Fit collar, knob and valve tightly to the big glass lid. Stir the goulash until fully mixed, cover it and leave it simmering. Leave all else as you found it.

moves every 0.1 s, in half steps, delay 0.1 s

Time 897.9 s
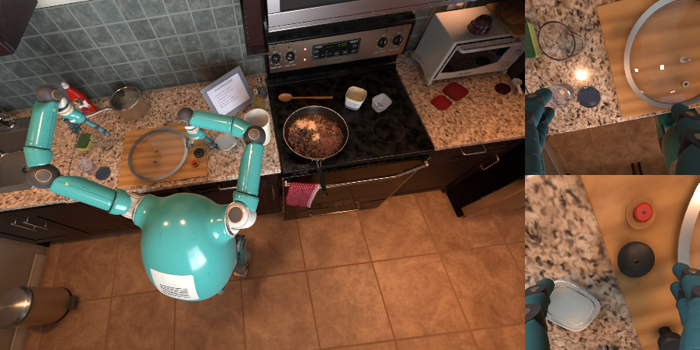C564 R403766418500600499401500516126t500425646i512574647m488574647e474719396 L288723416500600500599500485126t500575645i512426647m488426647e286693346

hold
R500492500e497508504 L499494498e492502502
R499476498502500499500e495514507 L499478498e482498505
R499460498e492506506 L500460496502500499500e479486507
R500448500503500501500e489494501 L500448496503500501500e485474506
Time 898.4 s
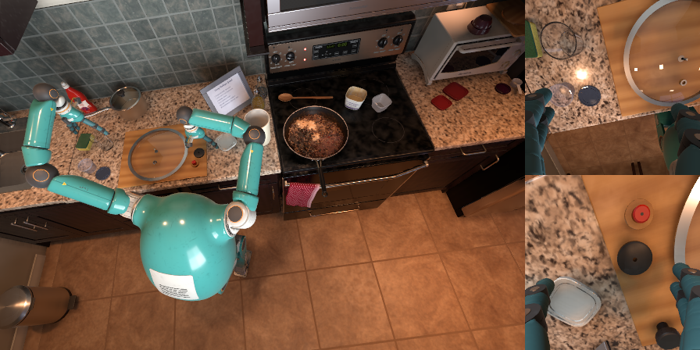C564 R403761418500600500401500516126t500425646i512574647m488574647e472720397 L288718415501600501599500485126t500575645i512426647m488426647e283692347

R500446500e487486497 L501446497e492466506
R500450500e487480496 L500450500500500500500e497460504
R498458501e487478493 L500458500e499456498
R500466500e488484490 L499466503e499456498
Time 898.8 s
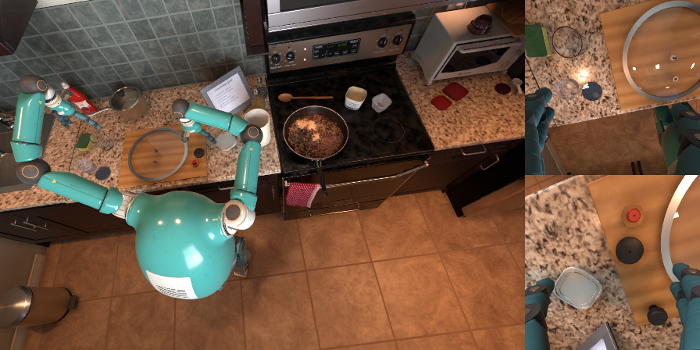C564 R403749417500600501401500516126t500425646i512574647m488574647e470716396 L288707414500600502599500485126t500575645i512426647m488426647e282683348

R501478502e489490488 L501478506e499456498
R500498504497500499500e492506493 L502496508497500499500e498470501
R501510502e495514498 L501506506e500490504
L500506504498500501500e500502504
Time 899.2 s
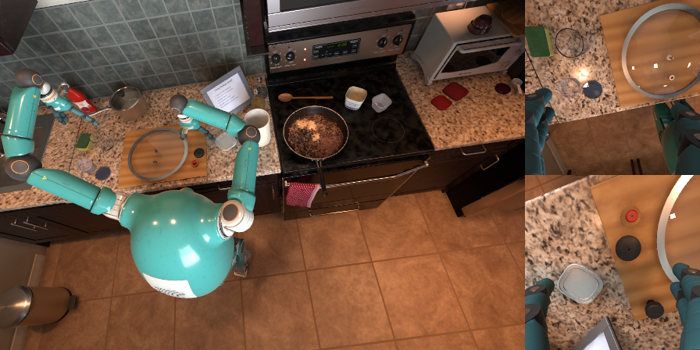C564 R403748418500600499401501516126t500425646i512574647m488574647e468717394 L288705416501600500599499485126t500575645i512426647m488426647e282677348

R500496500
hold
R500498500
hold
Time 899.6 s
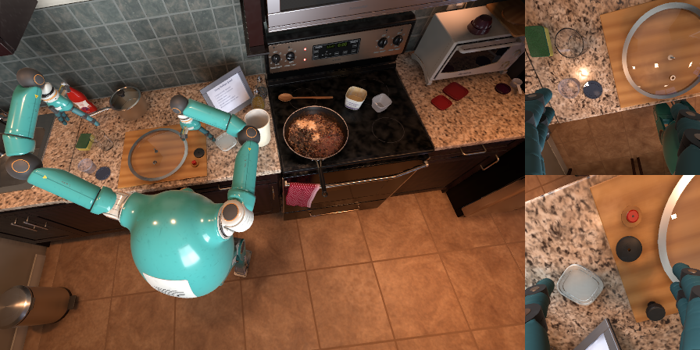C564 R403748418500600499401501516126t500425646i512574647m488574647e468717394 L288705416500600500599500485126t500575645i512426647m488426647e282677348

hold
hold
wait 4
L497500499502498499500
L495502498502496499500
